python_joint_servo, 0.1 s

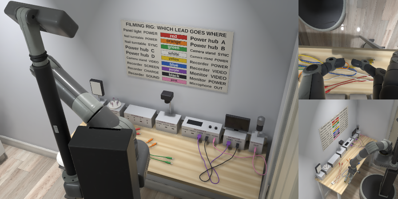R joints -70 53 -33 128 -86 -27 73, 388 242 64, 8 1 -100, 23 97 2, 15, tips 0 -20 158, 30 125 157, 0 18 161, -30 125 157. Torso joints 857. Base. Camera -809 -318 1312, 79 17 -59, 16 -99 -6
arm.servo_j([-1.221, 0.923, -0.582, 2.228, -1.499, -0.465, 1.272])
arm.gripper.move(0.015)
arm.move_thumb(0.000, -0.020, 0.158)
arm.move_index(0.030, 0.125, 0.157)
arm.move_middle(0.000, 0.018, 0.161)
arm.move_ring(-0.030, 0.125, 0.157)
torso.move(0.857)
base.move(0.000, 0.000, 0.000)

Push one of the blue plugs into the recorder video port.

arm.servo_j([-1.226, 0.939, -0.551, 2.223, -1.430, -0.433, 1.220])
arm.gripper.move(0.016)
arm.move_index(0.030, 0.125, 0.156)
arm.move_ring(-0.030, 0.124, 0.157)
